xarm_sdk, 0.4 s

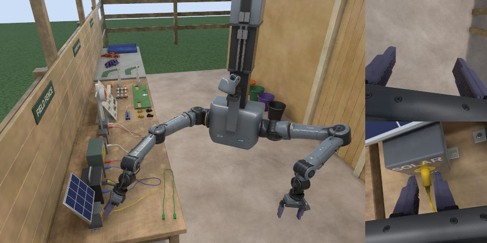R 768 -474 69, 47 -40 -79, -80 -56 -20, 28. L 395 402 23, 14 -6 -99, 37 -92 11, 94. Base. Camera 1463 249 1127, -80 -34 -50, -39 92 0
right.set_servo_cartesian([768.0, -473.6, 69.3, -166.0, -35.5, -63.4])
right.set_gripper_position(249)
left.set_servo_cartesian([394.9, 401.8, 23.3, 173.7, -6.4, 22.6])
left.set_gripper_position(850)
base.move(0.0, 0.0, 0.0)

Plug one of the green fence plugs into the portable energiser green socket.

right.set_servo_cartesian([742.8, -435.8, 111.9, -166.2, -35.6, -60.3])
right.set_gripper_position(276)
left.set_servo_cartesian([394.8, 401.9, 23.4, 173.7, -6.4, 22.6])
